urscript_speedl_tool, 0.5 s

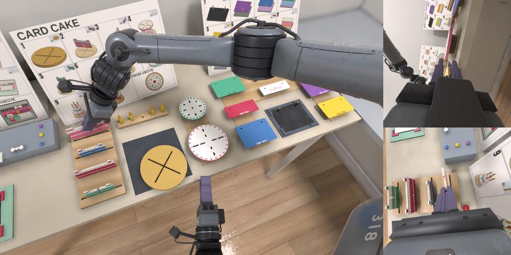R -282 573 331, -53 82 -23, -40 0 92, 3. L 70 628 182, -2 0 100, 0 100 0, 20. Base. Camera 646, 4 86 50, 100 -5 0

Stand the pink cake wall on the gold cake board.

speedl(in_tool([-0.079, -0.160, -0.143, 0.37, 0.00, -0.52]), a=5) # right
rq_move(255) # right
speedl(in_tool([0.000, 0.000, 0.000, 0.00, 0.00, 0.00]), a=5) # left
rq_move(201) # left
set_base([0.000, 0.000, 0.000])
